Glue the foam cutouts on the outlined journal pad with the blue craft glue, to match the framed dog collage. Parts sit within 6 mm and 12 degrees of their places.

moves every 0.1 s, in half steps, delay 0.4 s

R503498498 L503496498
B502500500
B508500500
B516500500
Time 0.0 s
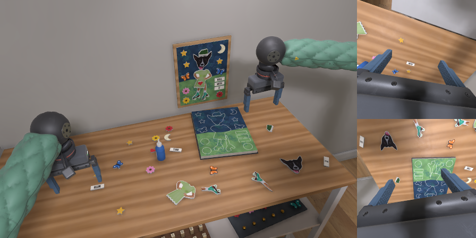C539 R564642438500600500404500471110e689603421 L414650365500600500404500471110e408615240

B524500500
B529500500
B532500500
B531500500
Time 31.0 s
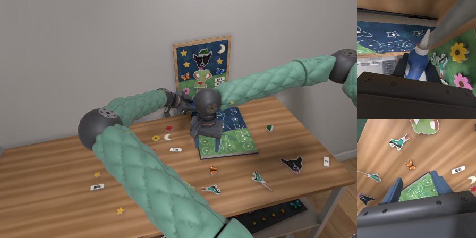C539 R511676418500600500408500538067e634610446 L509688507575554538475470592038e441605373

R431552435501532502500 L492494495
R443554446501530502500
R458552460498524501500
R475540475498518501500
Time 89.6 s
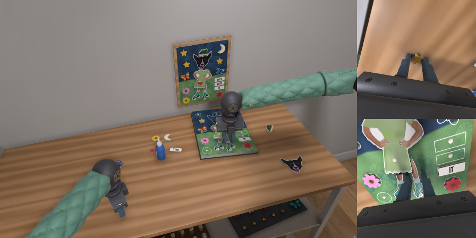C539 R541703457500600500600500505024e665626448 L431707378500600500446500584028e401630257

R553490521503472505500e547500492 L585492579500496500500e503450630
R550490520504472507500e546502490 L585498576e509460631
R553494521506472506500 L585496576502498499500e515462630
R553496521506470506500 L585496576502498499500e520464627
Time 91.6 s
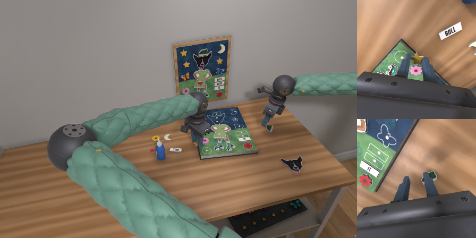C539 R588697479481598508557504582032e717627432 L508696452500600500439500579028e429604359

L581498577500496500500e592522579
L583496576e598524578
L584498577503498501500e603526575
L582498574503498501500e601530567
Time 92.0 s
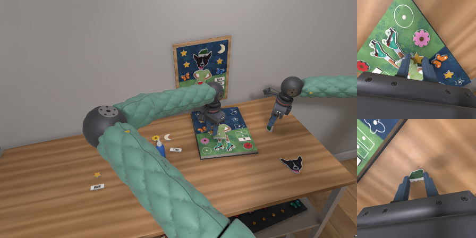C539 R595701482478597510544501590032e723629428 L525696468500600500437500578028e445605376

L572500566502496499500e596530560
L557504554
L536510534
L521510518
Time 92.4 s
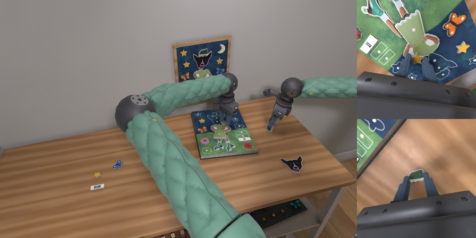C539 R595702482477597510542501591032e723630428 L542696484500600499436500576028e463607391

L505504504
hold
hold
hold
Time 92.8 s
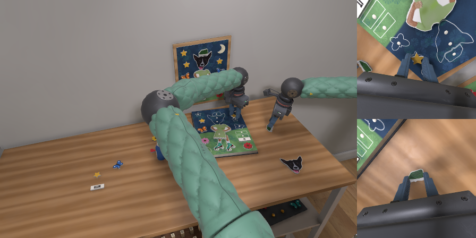C539 R595702482477597510542501591032e723630428 L555698496500600499434501575028e478611400

hold
hold
hold
R495496496 L495498496
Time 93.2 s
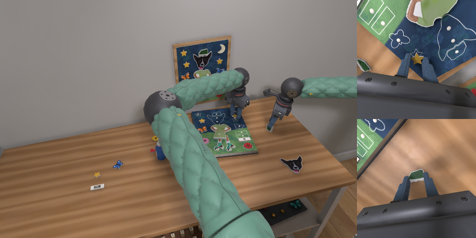C539 R595701482477597510542501591032e723630428 L556699497500600500434500575028e479612400

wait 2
R499498498
hold
R499502498502500499527
R500518496 L498496497
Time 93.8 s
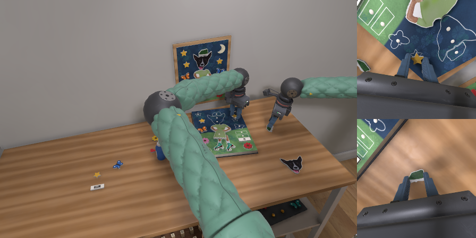C539 R594701482477597510542501591032e722630428 L555699497500600500434500575028e478612400

R500528493
R501524494
R499508498
hold
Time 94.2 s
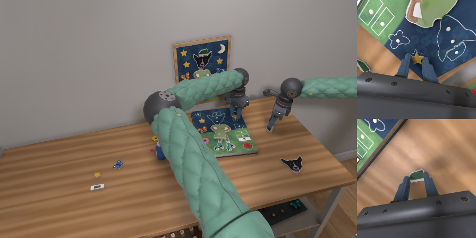C539 R594702482478597510543500591039e722630428 L555699497500600500434500575028e478612400

hold
hold
hold
R499498498
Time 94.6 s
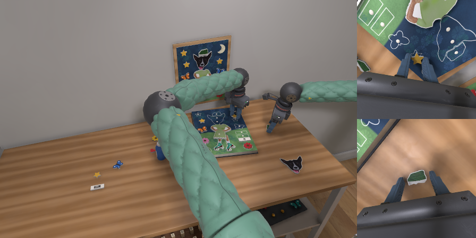C539 R595707482478597511542500591059e722632428 L555699497500600500434500575028e478612400

R499500498
hold
R498500497
R498500497
R501502497
hold
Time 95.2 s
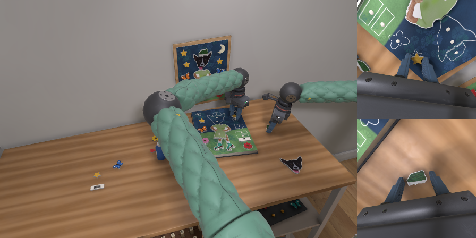C539 R594707482478597511542500591059e722632429 L555699497500600500434500575028e478612400

R501496497
hold
hold
hold
hold
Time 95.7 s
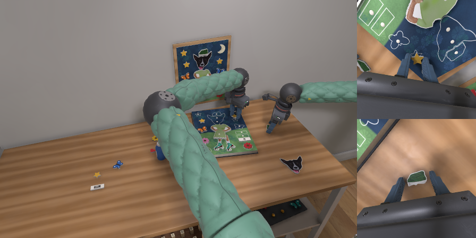C539 R594707482478597510542500591059e722632429 L555699497500600500434500575028e478612400

hold
L500506496
L500514496
L500518496
L499512498
L499506498
hold
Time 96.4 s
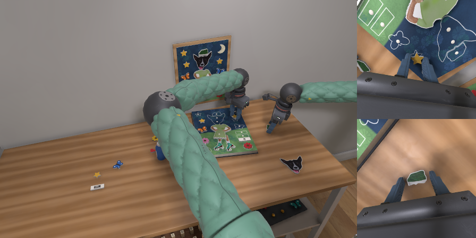C539 R595707482478597511542500591059e722632428 L555700497500600500434500575028e478612400

L500498496
hold
hold
hold
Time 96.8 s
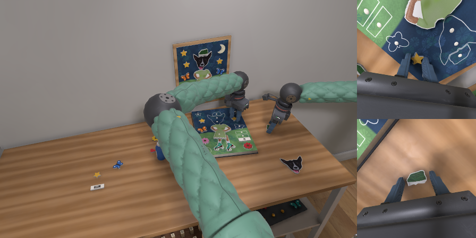C539 R595707482478597511542500591059e722632428 L555703497500600500434500575028e478614401

R498496497500498500481 L499498498500500500511
hold
hold
R499498498
hold
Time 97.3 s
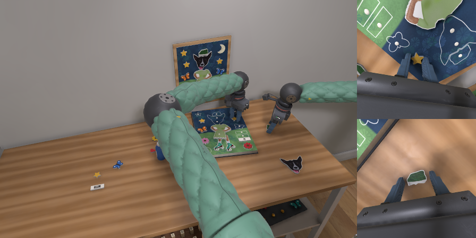C539 R595707482478597511542500591059e722632428 L555703497500600500434500575028e478614400

hold
hold
R499486498 L493482497500502500518
R494470499500504500500 L484468493500504500500
R478450507500516500500 L450462484500510500500e472492485
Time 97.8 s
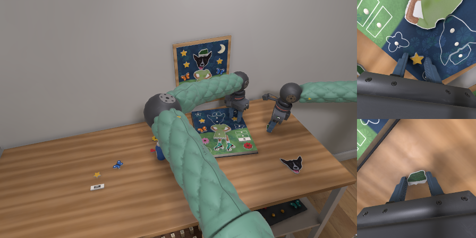C539 R594707482478597510542500591045e722632429 L555703497500600500434500575039e478614401

R458442516499528498500 L419468475500516500500e451492474
R437452528498534497500 L398478472502520499500e437500466
R426472532498536497500 L394490470500522500500e435510463
R421488535499538498500 L394498470500522500500e437514464
R422494537501538497500 L394498470500522500500e438514461
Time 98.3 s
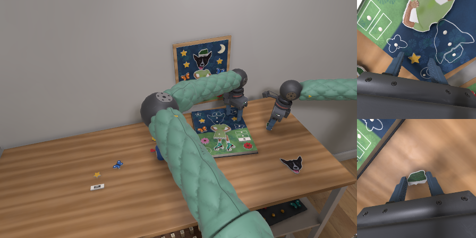C539 R593703482478597511546500589045e721631429 L551699495500600500437500578057e474612398

R421496535501538497500 L394496470500522500500e439516458
R422494534502536499500 L396496469500520500500e445516461
R419496536503538501500 L391496469500522500500e446516458
R421498535503536501500 L395496471500522500500e451516460
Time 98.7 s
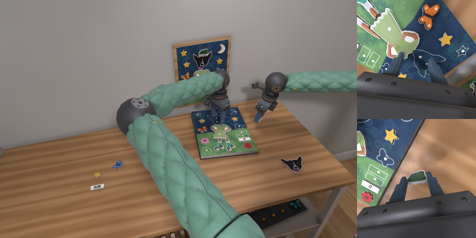C539 R579696489483598514567501575045e706627437 L530696490500600500449500586057e459610389

R420498534503536501500 L395496471500522500500e454518460
R421496535503536501500 L394496470500520500500e455516458
R421496535503538501500 L394500470500520500500e456518456
R422496534503536501500 L397502470498520501500e462522462
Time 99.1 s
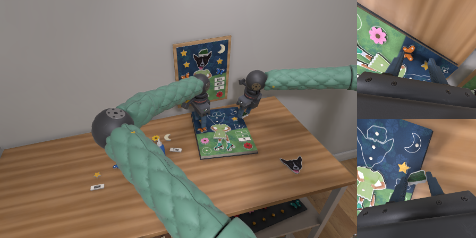C539 R563696497488598518584500554045e688626444 L508696484500600500463500593057e445610377

R432500531504532502500 L411510475498520501500e471528473
R446504527504526502500 L431520480500516500500e481526481
R468506517503518501500 L461522487501510502500e494526499
R482506509503512501500 L484518493501506502500e503522508
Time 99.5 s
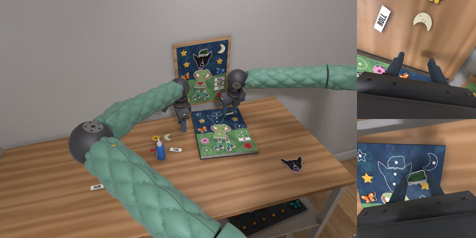C539 R546696504493597521595500531045e668626448 L487697478500600500478500597057e433611366

R495502503 L501508497
hold
hold
hold
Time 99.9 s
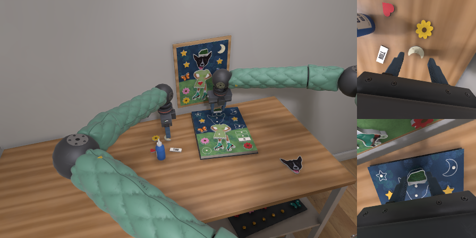C539 R534698510497597524599500512045e653627449 L471701474500600500489500599057e427614358

hold
hold
R504496500 L504496500
R507496500 L506494501
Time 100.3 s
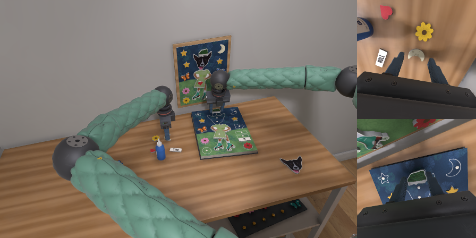C539 R533698510498597525600500509045e652627449 L471702474500600500490500600057e426615358

L506494501
L504496500
hold
hold
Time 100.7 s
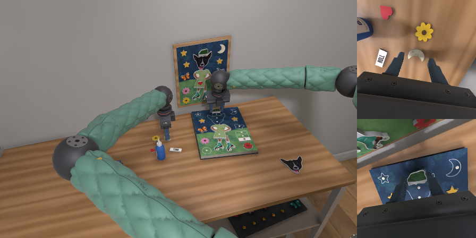C539 R533698510498597525600500509045e652627449 L471702474500600500490500599057e426615358

R503506498 L503508498500502500500
R503516498 L503518498
R503520498 L503522498
R502516499 L502518499
R503508498 L502512496
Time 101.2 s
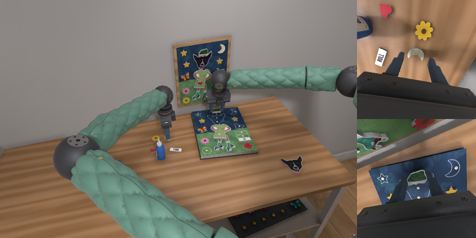C539 R534698510498597525600500509045e652627449 L471702474500600500490500599057e427615359

R503502498 L502504496
hold
hold
hold
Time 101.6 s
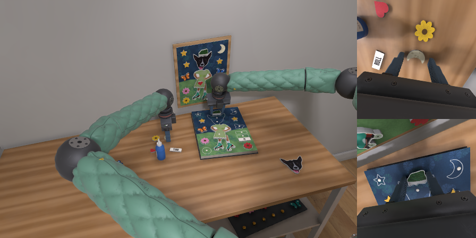C539 R534702510498597525600500509045e652629449 L472706474500600500491500600057e427617359

R502498499500498500510 L502498499500500500479
hold
R502498499500500500500 L502496499
hold
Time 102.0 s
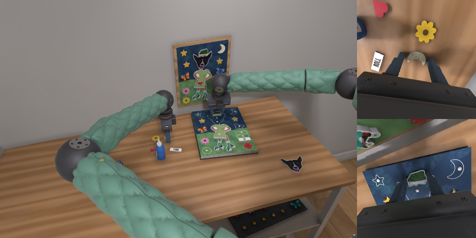C539 R534703510498597525600500509045e652629449 L472707474500600500491500600057e427618359

hold
hold
R506482494500496500540 L504482500500498500500
R514468484499488498540 L508466502500490500500
R535460462496460490540 L528446511500464500500e525482529
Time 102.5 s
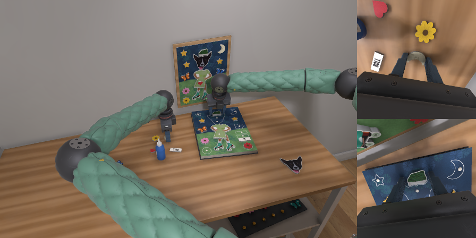C539 R534703510498597525599500510055e652629449 L472708474500600500491500600042e427618359

R555468437497432483540 L549442519498438501500e539474544
R569478426496416482519 L573454530499424503500e551478555
R572490420495412480500 L583474535499420503500e559492565
R571500418493412481500 L587490538500420500500e562504570
R570500419494412483500 L588494539502418499500e566502567
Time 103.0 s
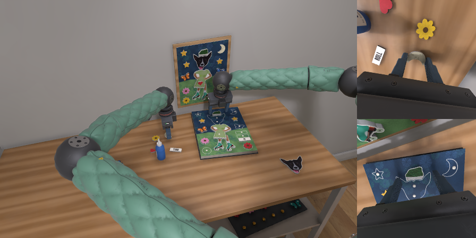C539 R537698507497597523598497522084e656627449 L473702475501600500480500598042e427615360

R568496420494414483500 L584498537502420499500e567504566
R570498419495414484500 L588498535500422500500e572506566
R571496418493412485500 L588496535500420500500e575508567
R571498418492412486500 L589496537500420500500e578508565
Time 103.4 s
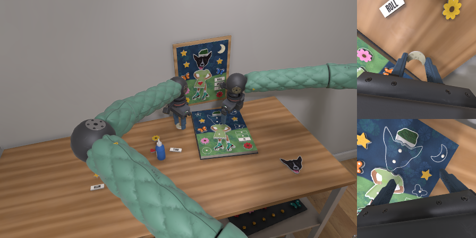C539 R550696491498598519567487573103e673623447 L489696482500600499432500573042e437610370

R569498417493412488500 L587498538500418500500e581508562
R569498417493412488500 L585498539500420500500e585508560
R568498420494414490500 L582496536503422501500e583512557
R566498421494412490500 L583496535503422501500e585512553
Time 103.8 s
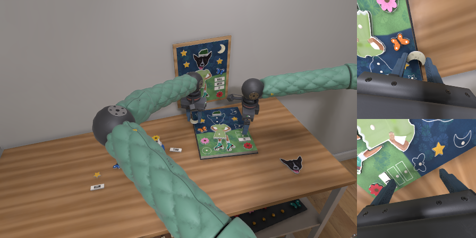C539 R565696476498599515511485598103e688620443 L506696490500600499403500526042e449608381

R567498418493410493500 L586496536502420499500e590516554
R567498418493414493500 L583496535500420500500e592516549
R567500418491414494500 L583498535500420500500e596520548
R565502422492414495500 L582500536500422500500e599522545
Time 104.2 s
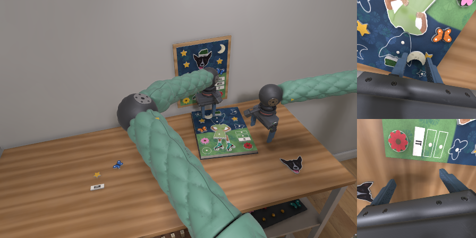C539 R579696459499600510451491587103e703619438 L524696498500600499405500470042e464606391

R556512432493422497500 L571504531503430501500e592524542
R543520445496436498500 L560506524503442501500e577528532
R525524465496454498500 L537508514502458499500e555530524
R510518482496472498500 L519508507500476500500
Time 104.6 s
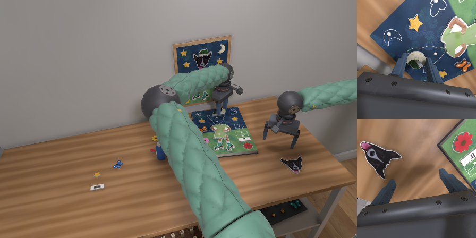C539 R593696443499600504409497541103e717619431 L542696506500600499436499423042e480606400

R500510493 L504504502500488500500
hold
R499498498500500500500
hold
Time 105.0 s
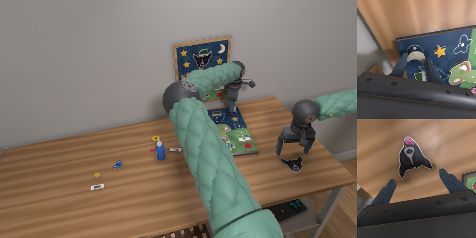C539 R603700432499600501400499496103e726621426 L555698512500600500473500404042e493607405

hold
hold
hold
R496496498 L498498497
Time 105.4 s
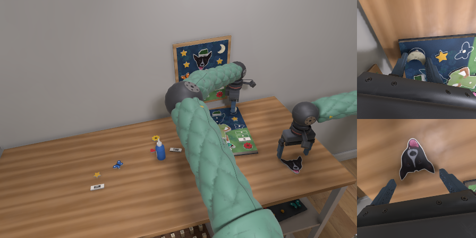C539 R603702432500600500400500490103e726622426 L555699513500600500479499402042e495608406

R493496497 L494498494
hold
L495496496
hold
hold
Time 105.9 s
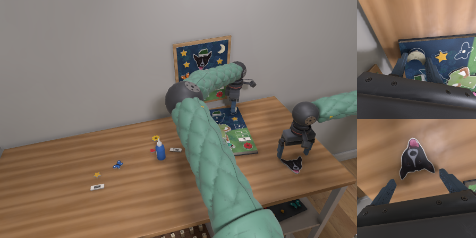C539 R603702432500600500400500490103e726622426 L555699513500600500478499402042e495608406

R500510496 L501506497
R500520493 L502514496
R500524493500498500500 L502516496
R501518497 L501512497502500499500
R499510498 L499506498
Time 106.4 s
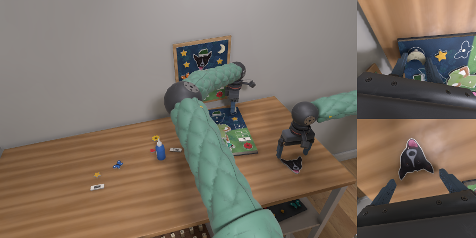C539 R603702432500600500400500490103e726622426 L555699512500600500478499402042e494608406

R499504498 L499502498
R498500497
hold
hold
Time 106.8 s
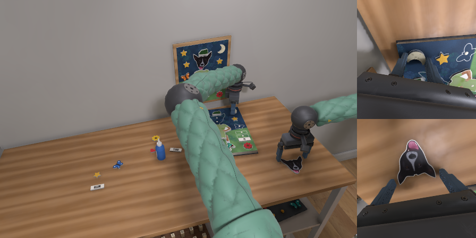C539 R603707431500600500401500489103e726625426 L555703512500600500478500402042e494610406

hold
hold
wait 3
R499496498502500499481 L500496496500500500510
L498498497
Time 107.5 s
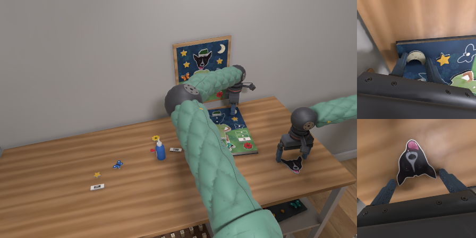C539 R603708431500600500401500489103e725625426 L555703512500600500478500402042e494611406

hold
hold
hold
hold
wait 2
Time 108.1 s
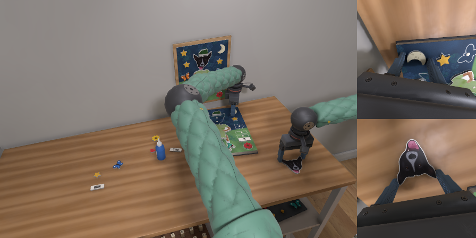C539 R603708431500600500401500489089e725625426 L555703512500600500478500402052e494611406

hold
R497482499 L494482494
R493462504 L482466490500502500500
R472444527 L449458478500506500500
R449442551 L414468464500510500500e437490475
R430458569 L391480457500512500500e423490468
R422478579 L385490456500514500500e421498464
R423494584e418500542 L393498456499514498500e426506464
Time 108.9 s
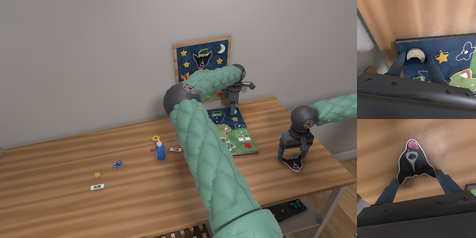C539 R602704432500600500401500489088e725624426 L554701512500600500478500402052e492609405

R424498585501502502500e415504541 L393496456500512500500e426508461
R424496583e413506538 L393494456500512500500e428510460
R423496581e410510537 L391496455500512500500e431512458
R420496583e404512534 L387498455500514500500e433514457
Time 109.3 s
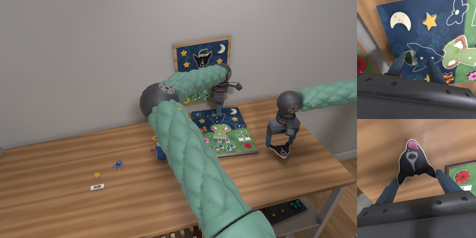C539 R590696445501600500401501489088e713620433 L534696504500600500470500405052e475604397

R421498585e402514533 L387498455500514500500e438514456
R422498586e399514530 L387496455498514501500e439518455
R422498586 L390496456498512501500e444516455
R423496584 L391496455500512500500e446518456
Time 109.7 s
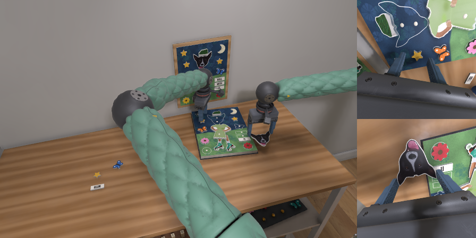C539 R574696463500600500400500490088e697619440 L512696495500600500461500408052e458602386

R421496585 L389496454500512500500e448520455
R423498584503502501500 L391498455500514500500e451520452
R424498585 L393502456500514500500e457522458
R435502574 L407510461500510500500e467526469
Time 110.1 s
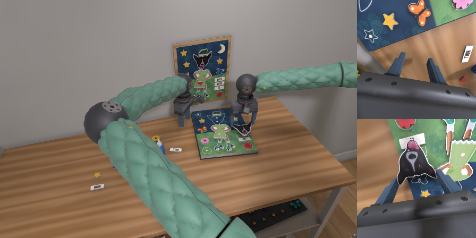C539 R558696480500600499400500490088e678620446 L490697487500600500453500412052e443602374

R447506559 L430518471498508501500e479528482
R466510540 L461520482498506501500
R484510524 L483518492
R497506511 L497510495501502502500
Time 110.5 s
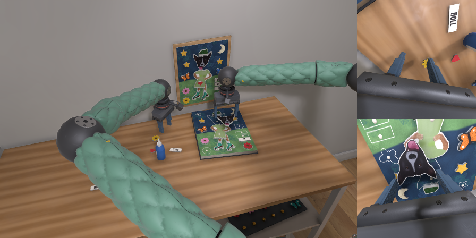C539 R541696498500600500400500491088e657622448 L467697478500600501444501417052e431603360

R503500501500500500500 L501500497
hold
R501496497
hold
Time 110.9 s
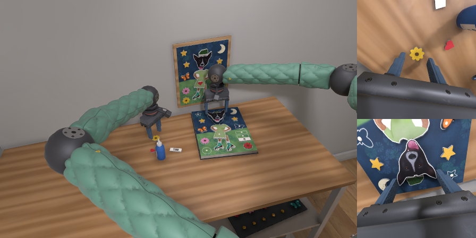C539 R533699507500600500400500491088e645625449 L456702474501600500441500419052e426606356

hold
R504498500 L504496500
R506496499 L507496500
R506496499 L507496500
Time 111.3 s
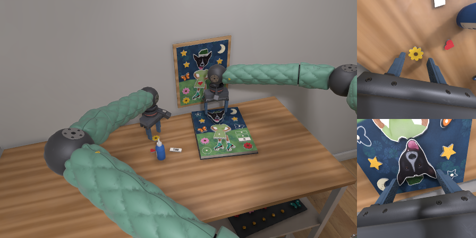C539 R532699507500600500400500491088e645625449 L456702473500600500441500420052e426606355

hold
hold
L502496499
R503498498
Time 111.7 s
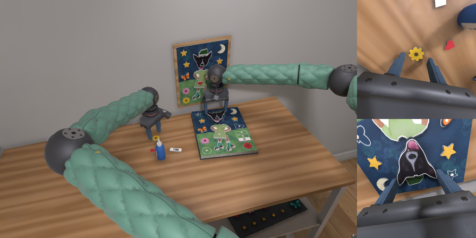C539 R533699508500600500400500491088e645625449 L456702473500600500441500420052e426606356

R503506498 L504506500
R503514498 L504516500
R503516498 L504522500
R502512499 L502518499500498500500
R502506499 L503510498
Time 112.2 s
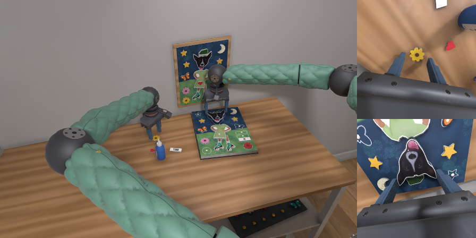C539 R533699508500600500400500491088e645625449 L457702474500600500441500420052e426606356

R503504498 L502504496
R503500498
hold
hold
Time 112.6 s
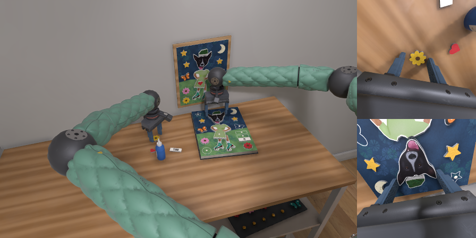C539 R533703508500600500400500491088e645627449 L457707474500600500441500419052e426608357

R503498498500500500510 L502496499500500500479
hold
L502496499
hold
hold
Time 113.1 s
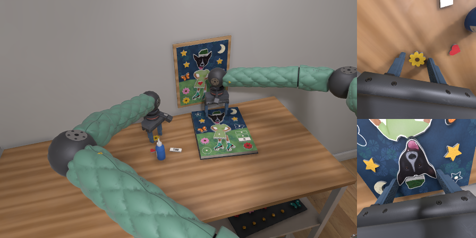C539 R533703508500600500400500491088e645627449 L457708474500600500441500419052e426609357

hold
hold
hold
R501496497 L501496497
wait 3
R509482499 L503480498
